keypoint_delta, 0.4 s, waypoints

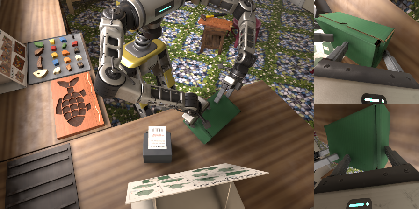R 196 755 563, 38 86 33, -64 50 -58, 96. L 312 756 669, -38 86 -35, 63 51 58, 96. Base. Camera 867, 0 77 64, 100 0 0

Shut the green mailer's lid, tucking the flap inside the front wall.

R521489483481493521473491546 L514488477459492532481494523 B500500500
